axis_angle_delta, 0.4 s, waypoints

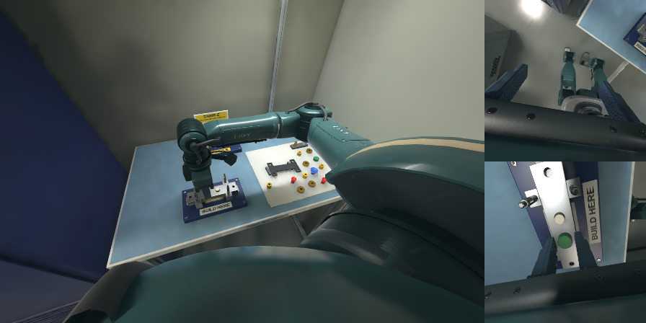R 399 -118 54, 0 0 -100, -95 30 0, 29. L 300 217 337, 0 0 -100, 0 -100 0, 110. Base. Head -34 46. Camera 96 -46 478, 58 -40 -71, -57 -82 0

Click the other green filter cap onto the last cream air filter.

right position: 0.0 0.0 1.7; rotation: -0.99 0.14 -0.01 0.1
left position: 0.0 0.0 0.0
head: 0.1 -0.1
